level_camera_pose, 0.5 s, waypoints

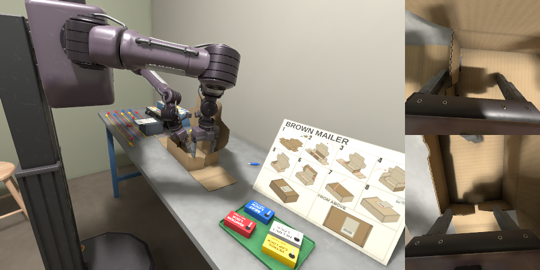R 29 420 819, -5 100 6, 85 1 53, 84. L -60 483 1002, 36 90 23, 52 2 -85, 102. Base. Camera 1303, 3 38 92, 100 -7 0
R507605455495600506585501553084 L485621501536590523552502415102 B500500500

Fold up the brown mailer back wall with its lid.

R508607455496600506585500553084 L480621505522597514552500415023
